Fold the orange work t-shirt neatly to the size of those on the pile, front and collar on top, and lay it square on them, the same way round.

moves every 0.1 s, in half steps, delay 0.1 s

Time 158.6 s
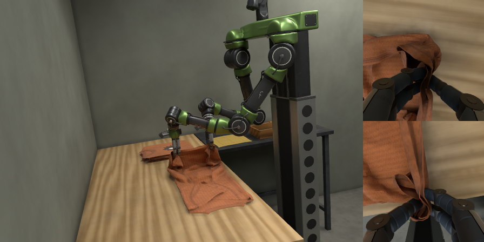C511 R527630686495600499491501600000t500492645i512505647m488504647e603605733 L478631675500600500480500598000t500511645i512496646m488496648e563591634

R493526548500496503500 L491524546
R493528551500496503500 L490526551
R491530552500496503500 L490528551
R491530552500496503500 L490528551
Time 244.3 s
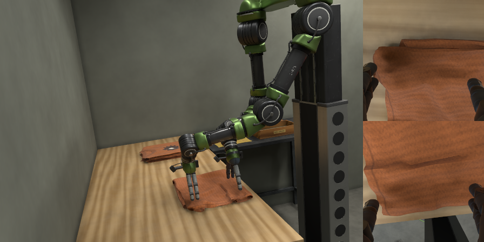C511 R544645593500600499488501599126t500425646i512573647m488574647e600576674 L495646580500600499488501599126t500574646i512426646m488426646e579564562

R481506567501514501500 L491506561501514501500
R482514563500514500500 L491512558500514500500
R484518556501514501500 L491518552500512500500
R487524542501512501500 L494522538500510500500
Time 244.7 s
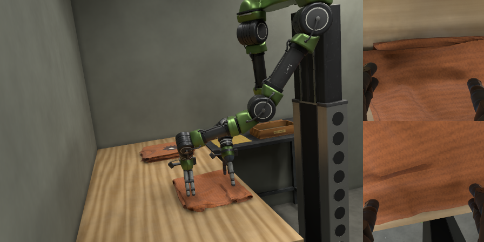C511 R541646605500600499497501600126t500425646i512573647m488574647e606575677 L493646592500600499498501600126t500575646i512426646m488426646e574560567

R493524528 L496524525
R498526515500504500500 L500526514501506501500
R501528510500504500500 L501526507
R501526504 L500524503
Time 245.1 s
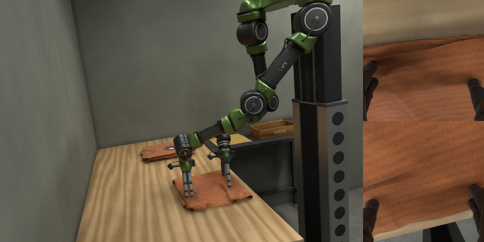C511 R539651611500600500502501600126t500425646i512573647m488574647e608575677 L492651597500600499502501600126t500575646i512426646m488426646e567554570

R500524503 L503520500
R501518501 L506514500
R501512501 L507510499
Lt500501500
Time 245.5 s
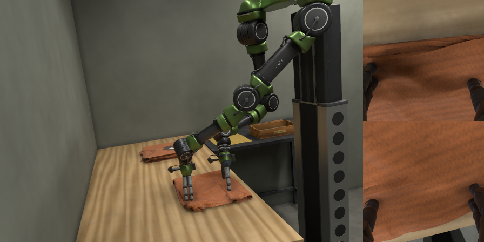C511 R538655612500600500504500600126t500425646i512574647m488574647e608575677 L491655598500600500503500600126t500575646i512425646m488426646e561549571

Rt500501500 Lm500501501
L506502497499500499500
Li500501501
Ri500500499m500500499 Li500502501
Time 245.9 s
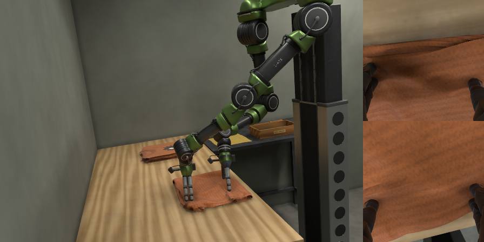C511 R538655612500600500504500600126t500424645i512574647m488574647e608575676 L491655598500600500504500600126t500576646i512425646m488426646e559547571

hold
Lt500499500
Li500501500
Rm500499501
R503504500t500502501i500500501 Lt500499500
hold
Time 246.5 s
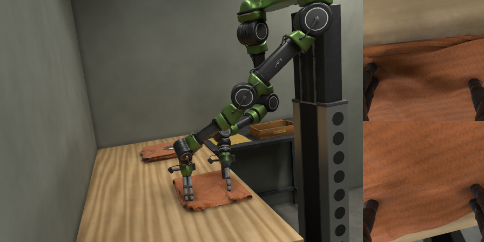C511 R538655612500600500504500600126t500424645i512574646m488575646e608575676 L491655598500600499504501600126t500576645i512426646m488426647e559547571

Ri500499501
R501504501
Rm500498501
Lt500498501
Li500502501
hold
hold
Ri500499501m500498501
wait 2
R501504501500498500500t500502501 L506504497e482480501
R501504501500496500500i500499500 L504506496501496499500e483482499
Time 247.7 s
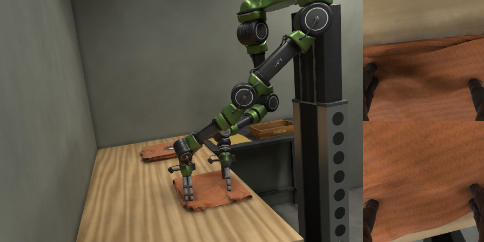C511 R538655612500600500504500600126t500425645i512574647m488574647e608575676 L491655598500600499504501600126t500575645i512426647m488426647e559547571

R500506503500492500500 L505506487501492499500t500498501m500500499e512512492
R500506503500488500500 L508504482500488500500e549552485
R497504503500482500500 L512504472500482500500e566566480
R497504503500478500500t500503501 L518504467500478500500m500499500
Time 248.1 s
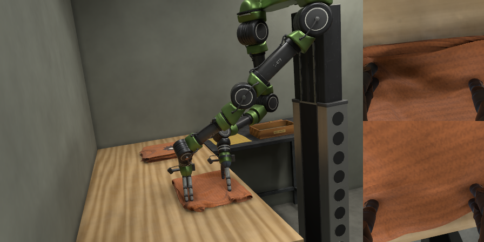C511 R538655612499600500500500600126t500424645i512574647m488574647e607575676 L491655597500600499500501600126t500576645i512427647m488427646e560548570

R497504503499476499500 L518504464500476500500t500497502i500501500
R497504503499476499500 L517504462500476500500t500496502m500499500
R496504504500476500500 L517504462500476500500m500499500
R494504503500474500500 L518504464501476499500
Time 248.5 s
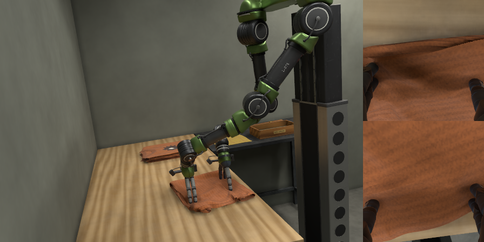C511 R537655613500600500487500599126t500425646i512574646m488574647e605575674 L493655591500600499487501599126t500576645i512428647m488426646e571558567

R493504501500474500500 L518504464500476500500i500499500
R493504501500474500500i500498500 L520506465500474500500
R493506501500474500500 L521506464500474500500
R493504501500474500500m500498500 L522506465500474500500
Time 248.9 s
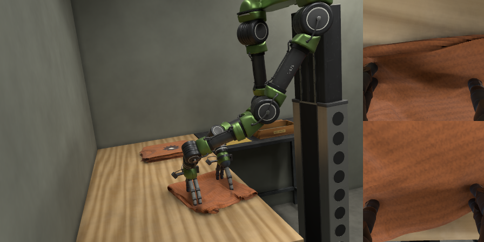C511 R536655613499600500473500596126t500425646i512574646m488574647e603576672 L495655585500600500473500596126t500575646i512426647m488425646e579563564

R493504501500476500500 L522504465499476499500
R494504500500476500500i500499501 L524504467499476499500m500500501
R493504498500474500500 L524506467500476500500
R490504498501474499500 L525506468500476500500m500501501
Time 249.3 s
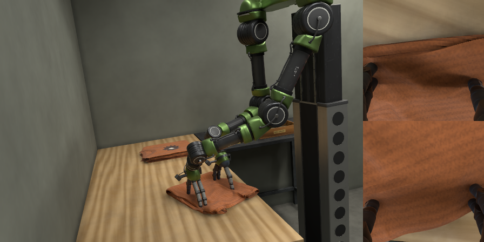C511 R534655613499600500459500591126t500425646i512574646m488573646e600576670 L498655579500600500459500591126t500575646i512426647m488425646e586567562

R492504500501474499500m500499501 L525504468500476500500m500501500
R493504498501476499500t500501500 L527506470500476497500
R493504498500478500500m500499501 L525506474501478499500t500497501
R494504497500482500500 L522504480500482500500
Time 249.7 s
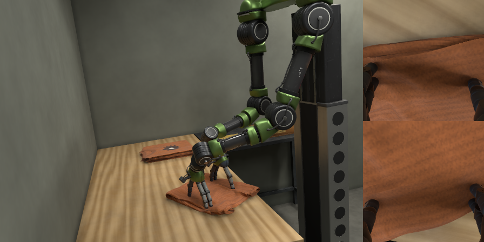C511 R532655613499600500446500584126t500425645i512574646m488574646e596576668 L502655574500600500446500584126t500575646i512426647m488426647e592570561

R496504498500486500500t500502501i500498501 L519504485500486500500i500499500
L515504489
R500504500499494499500
L507506496
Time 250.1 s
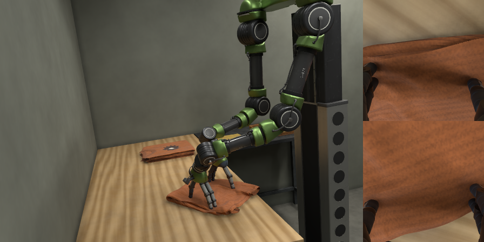C511 R531655612499600500439499579126t500425645i512574647m488574647e593576667 L504655571500600500439500579126t500575646i512426647m488426647e597571561

L506506497500498500500
R503504500 Lt500497500
Rt500502501
Lt500498500i500501499m500501499
hold
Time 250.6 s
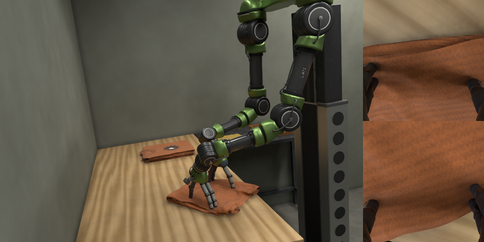C511 R531655612499600500438500579126t500425645i512574647m488574647e593576667 L504655571500600500438500579126t500574645i512426647m488426647e597572561

Rt500502501
Lt500498501
Lt500498502i500500501m500501501
Rt500502501 Lt500498502
hold
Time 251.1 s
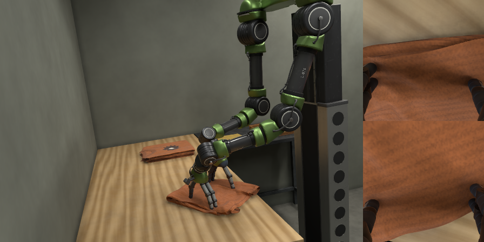C511 R531655612500600500438500579126t500425646i512574646m488574647e593576667 L504655571500600500438500579126t500575645i512426646m488426646e597572560

Lm500501501
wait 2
Lt500499501
Rt500501501 Li500501501
hold
R501504501500498500500 L507504499499498499500t500499500
R500504500500496500500 L507504496499496499500
R500504500500494500500 L512506492500494500500m500500501
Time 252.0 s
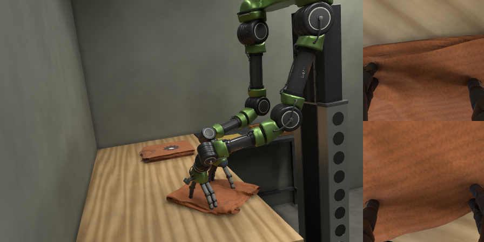C511 R531655612499600500438500579126t500425646i512574647m488574647e593576667 L504655571500600500438500579126t500575646i512426647m488426647e597572560

R499504499500490500500i500498501 L515504489500490500500
R497504497500486500500t500502500 L520504484500486500500t500498500i500500499
R496504496501482499500 L525504480501482499500
R495504494501478499500 L529504478501480499500
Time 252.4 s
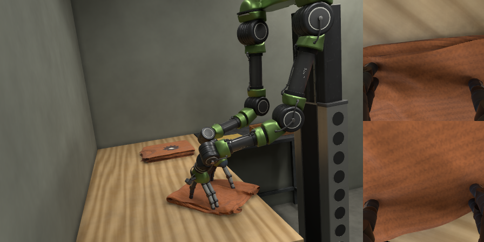C511 R531655612499600499435500576126t500425646i512574647m488574647e592576666 L506655569500600499434500575126t500576645i512427647m488426647e599572560

R495504494500476500500m500499500 L531504477500478500500i500499500m500500499
R495504494500476500500 L533504477500476500500t500498501
R495504494500476500500 L536504477500476500500m500499499
R495504491500476500500 L538504479500476500500t500497502
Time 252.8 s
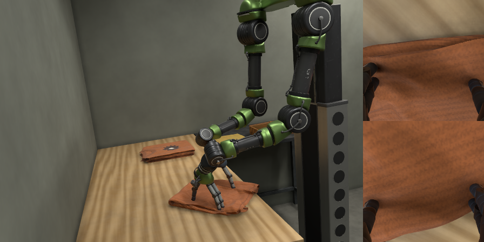C511 R529655611499600500425500567126t500425645i512574647m488574646e589576664 L510655566500600500425500566126t500576645i512426647m488427647e606574560

R495504491500474500500 L536504477500476500500
R496504490500474500500 L538504479500476500500
R497504491500474497500 L539504480500476500500
R497504491500476497500 L540504482500476500500
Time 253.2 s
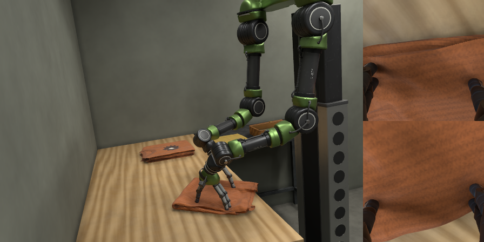C511 R528655609499600500416499555126t500425645i512574647m488574646e585576662 L516655562500600500417500555126t500575645i512426647m488426647e613575560

R496504490500476500500 L542504483500476500500
R500504489500476500500m500499501 L542504483500476500500
R500504486500474500500 L543504485500476500500
R502504487501474499500 L544504486500476500500
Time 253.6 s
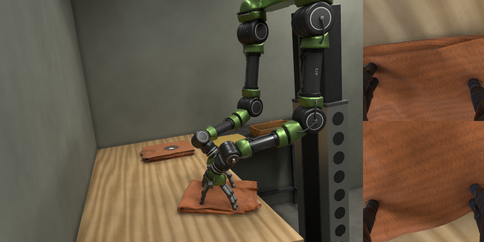C511 R527655608499600500410499543126t500425645i512574647m488574646e582575659 L522655559500600500410500543126t500575646i512426647m488426647e621576561

R502504487501476499500t500501501 L544504486500476500500
R503504486500476500500 L546504487500476500500
R503504486500476500500 L549504488500476500500
R506504486500476500500 L550504489500476500500m500499500
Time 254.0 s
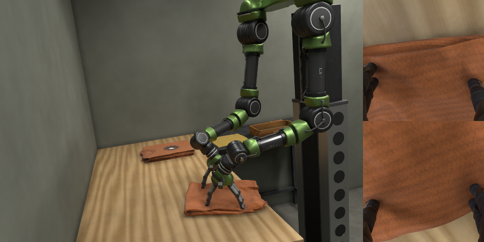C511 R527655605499600500404499529126t500425646i512574647m488574647e579575657 L529655556500600500404500529126t500575646i512426647m488426647e628576562

R508504485500476500500 L550504489500476500500
R508504485500476500500 L548504490500476497500
R509504486500478500500 L546504493500478500500
R509504489500480500500 L541504494500482500500
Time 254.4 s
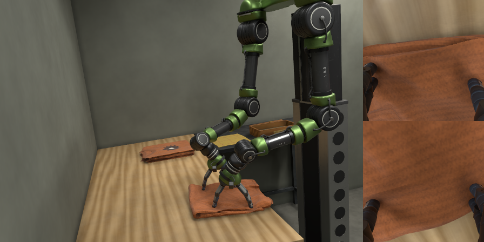C511 R527655603499600500401499515126t500426646i512574647m488574647e577574654 L536655554500600500401500515126t500575646i512426647m488426647e636576563

R507504490500484500500t500500499 L534504496500486500500
R507504493500488500500 L526504498500488500500
R506504495i500498500m500498500 L520504498
Rt500499500 Lt500498500
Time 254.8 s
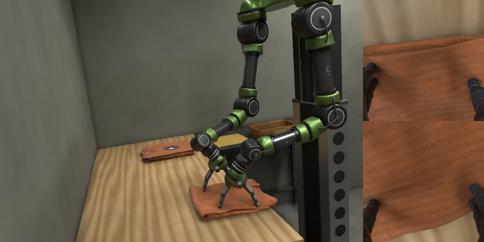C511 R528655601499600499400499506126t500426645i512574647m488574647e576574653 L541655553500600500400500506126t500575646i512426647m488426647e641575564

Lm500501500
hold
Ri500498501
Lt500498501
Rm500499501
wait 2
R507504502 L508504500
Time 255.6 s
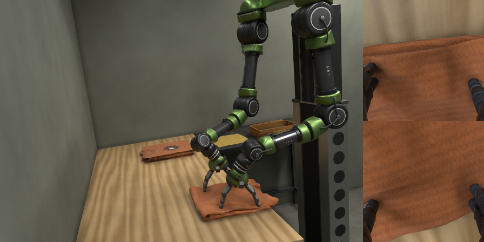C511 R528655600499600499400499504126t500425645i512574646m488574647e576573653 L543655553500600500400500504126t500575645i512426647m488426646e642575564

R510504502 L513504502
R514504503 L517504503
R517504503 L520504504t500498502
R518504505 L520504504
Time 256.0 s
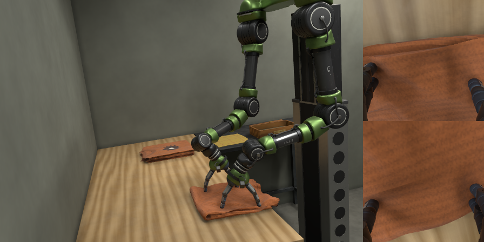C511 R529655601499600499400499504126t500425645i512574646m488574647e576574653 L544655553500600499400500504126t500575645i512426647m488426646e643575564

R517504503 L517504503
L514504503
Rt500500501i500498502
L507504502t500497501
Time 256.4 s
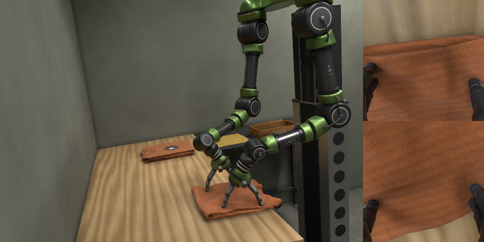C511 R531655601499600499400499504126t500425645i512574646m488574647e578574654 L545655554500600499400500504126t500576646i512426647m488426646e645575564

hold
Lt500497501
Rm500498501
Rt500500499i500498500 Lt500497500
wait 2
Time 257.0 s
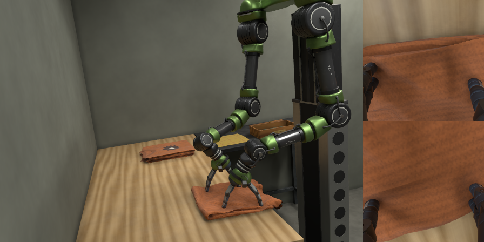C511 R531655601499600499400499504126t500425646i512574647m488574647e578574654 L545655554500600499400500504126t500575646i512426647m488426646e645575564

hold
Rt500501500 Lm500500501
Ri500497501 Lt500498501
R504502502 L507502502
R504498502 L507498502
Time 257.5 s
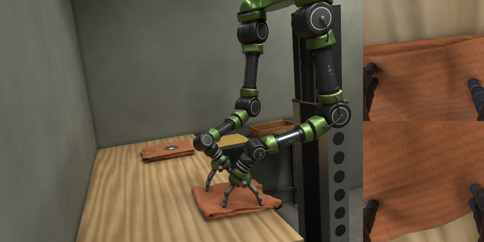C511 R531655601499600499400499504126t500425645i512574647m488574647e578574654 L545655554500600499400500504126t500574645i512426647m488426647e645575564

R504492502501498501500 L506492500
R504486502500498503500m500498500 L504486502t500499501m500500499
R504480502498500504500 L504480502500500500500
R503472503498500507500i500500499 L503474503500502500500m500499499
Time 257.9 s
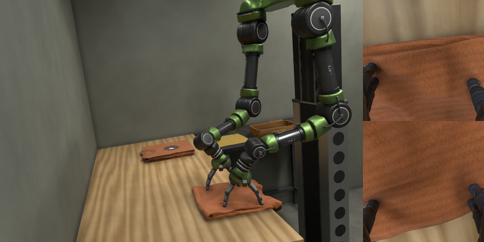C511 R532654601498600500400498503126t500425645i512572647m488572647e579574655 L546654554500600500400500504126t500574646i512426647m488427647e646575564

R503470503498500507500i500502499m500501499 L503470503500504500500t500501500
R503468503500500508500 L501466501500506500500
R501470501498500510500m500502500 L500468500500508500500
R501474501498500510500 L500470500500512500500
